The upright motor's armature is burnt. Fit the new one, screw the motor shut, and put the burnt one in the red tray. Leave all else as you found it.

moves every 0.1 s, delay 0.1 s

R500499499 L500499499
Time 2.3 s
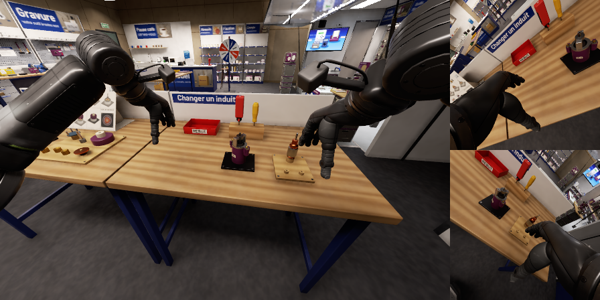C533 R549547319500600500509500600096t515488623i521606624m504606625r487607622l472604602e615525265 L452549357500600500491500400096t515512623i521394624m504394625r487393622l472396602e395541292 E505524

R500497498 L500497498
R500491498e499499502 L500491498e504499502
R500484497501500500500e498495503 L500483497501500500500e506495502
R500478497e497489501 L500477497e507490500
R500474497e496484500 L500473497e509485500
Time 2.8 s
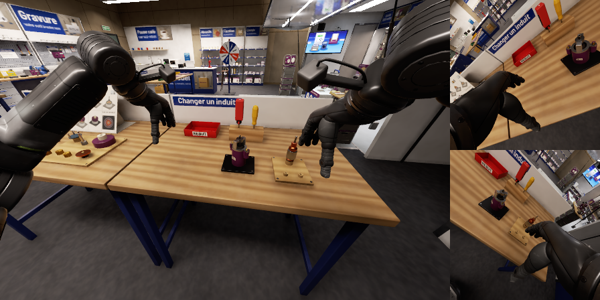C532 R549546321500600500509500600096t515488623i521606624m504606625r487607622l472604602e615528267 L452548358500600500491500400096t515512623i521394624m504394625r487393622l472396602e397544294 E505524

R500472498e495482500 L500472498e510483501
R500477500e496484500 L500477500e507484499
R500479500e497483499 L500479500e506484499
R500480500e498483498 L500480500e505484498
R500480499e498482497 L500479499e505483498
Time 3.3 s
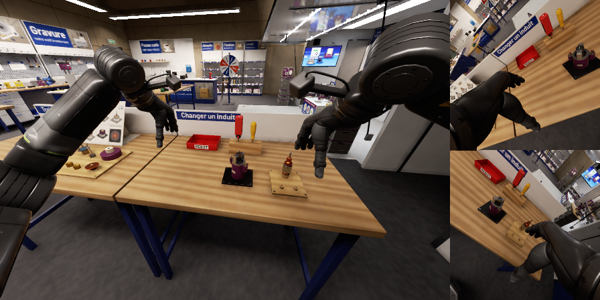C529 R550547327500600500509500600096t515488623i521606624m504606625r487607622l472604602e614532273 L453548364500600500491500400096t515512623i521394624m504394625r487393622l472396602e401548301 E505524

R500481498e498484498 L501481498e504484498
R500483499e499485498 L501483499e504485498
R500481499e498483499 L500481500e504484498
R500478500e498480498 L500478500e505481498
R500477499e498480498 L500477499e505481499
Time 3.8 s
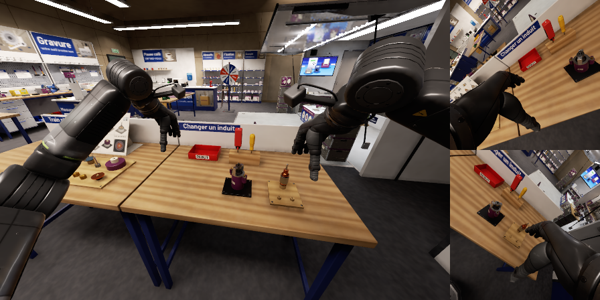C527 R550549332500600500509500600096t515488623i521606624m504606625r487607622l472604602e613535277 L453550370500600500491501400096t515512623i521394624m504394625r487393622l472396602e404551305 E505524

R500480499e498483499 L500480499e504484499
R500482499e499484499 L500482499e504485499
R500481500e499482499 L500481499e504484499
R500478500e498480500 L500478500e505482500
R501477500e498480500 L500477500e506482501
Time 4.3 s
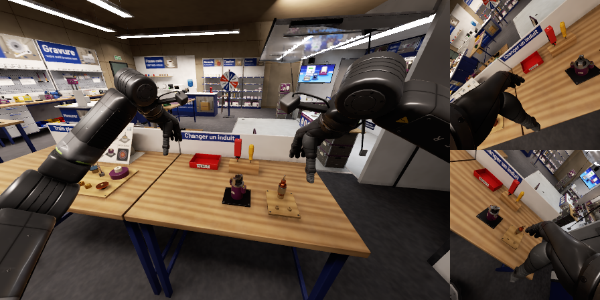C525 R550550336500600500509500600096t515488623i521606624m504606625r487607622l472604602e613537280 L454552373500600500491500400096t515512623i521394624m504394625r487393622l472396602e406554308 E505524

R501478499e498482501 L500478499500500500500e507484501
R500483499e500484501 L500484499e505487501
R500489499e500489501 L501489499e504492502
R500495499500500500500 Le503499501
L500499499
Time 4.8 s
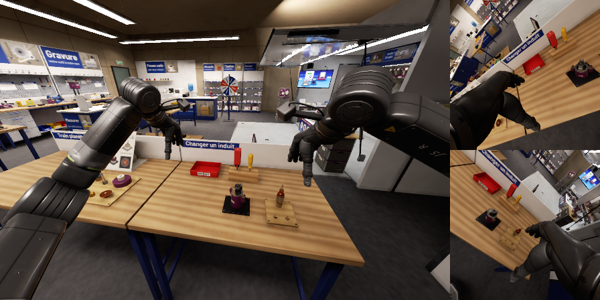C524 R551553338500600500509500600096t515488623i521606624m504606625r487607622l472604602e613539282 L454555376500600500491500400096t515512623i521394624m504394625r487393622l472396602e409558310 E505524

hold
R500497499500500500500 L499497498500500500500
hold
hold
B503500500
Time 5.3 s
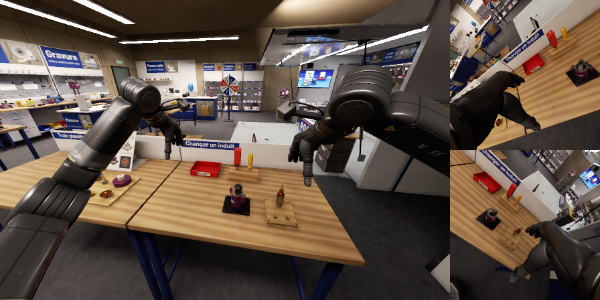C524 R551553338500600500509500600096t515488623i521606624m504606625r487607622l472604602e613539282 L454555375500600500491500400096t515512623i521394624m504394625r487393622l472396602e409558310 E505524

B509502498
B519504497
B529506495
B538507494
R499501505 B545508492
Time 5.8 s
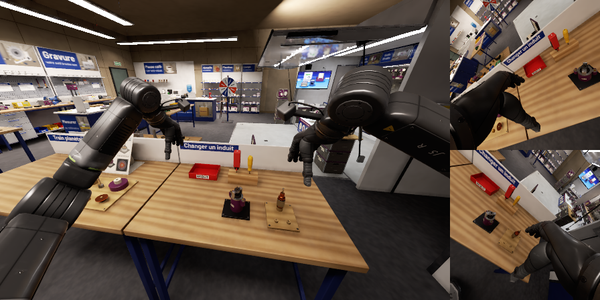C524 R551552339500600500509500600096t515488623i521606624m504606625r487607622l472604602e612539282 L454554376500600501491501400096t515512623i521394624m504394625r487393622l472396602e409558310 E505524

B551509492
B554510491
B557510491
L500498498 B558510490
B558510490
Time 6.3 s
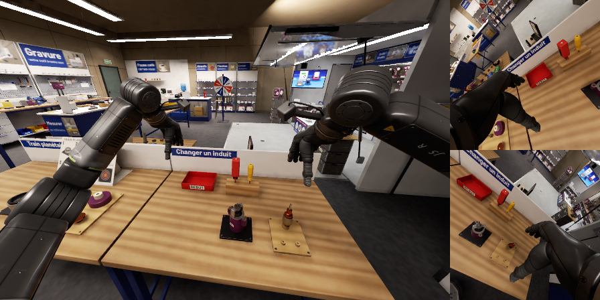C524 R551553339500600500509500600096t515488623i521606624m504606625r487607622l472604602e613539279 L454555376500600500491500400096t515512623i521394624m504394625r487393622l472396602e409558307 E505524

B554510491
B551509492
B544508493
B538507493
B530506495
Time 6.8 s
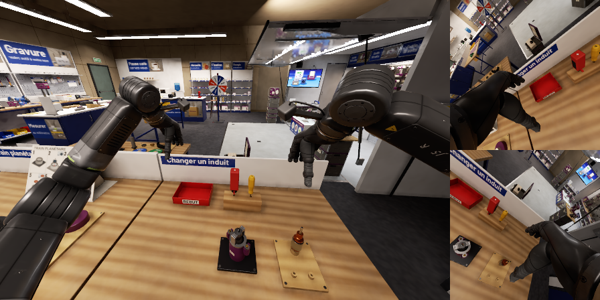C524 R551553338500600500509500600096t515488623i521606624m504606625r487607622l472604602e613538281 L454555375500600500491500400096t515512623i521394624m504394625r487393622l472396602e409558309 E505524

B521504497
B511502498
hold
hold
hold
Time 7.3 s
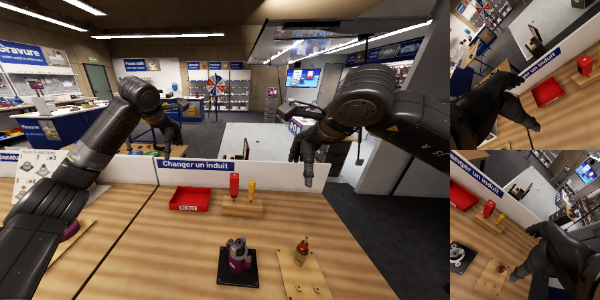C524 R551553337500600500509500600096t515488623i521606624m504606625r487607622l472604602e613538281 L454555374500600500491500400096t515512623i521394624m504394625r487393622l472396602e409558309 E505524

hold
hold
hold
hold
hold
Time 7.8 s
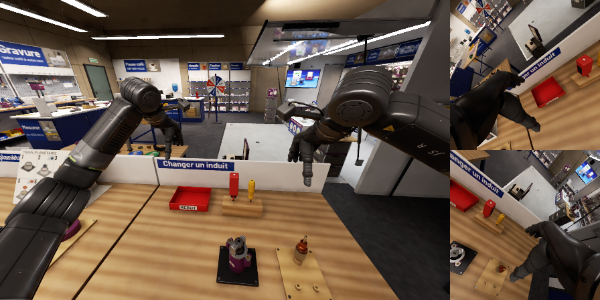C524 R551553339500600500509500600096t515488623i521606624m504606625r487607622l472604602e612539282 L454555376500600500491500400096t515512623i521394624m504394625r487393622l472396602e409558310 E505524

hold
R500499498 L500499498 E498509
E494532
E488562
E483585
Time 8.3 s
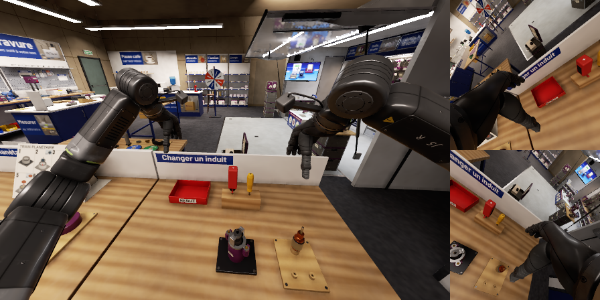C526 R550552339500600500508500600096t515488623i521606624m504606625r487607622l472604602e612538283 L453554375500600500492500400096t515512623i521394624m504394625r487393622l472396602e408557310 E505527

E482589
E486570
hold
hold
hold
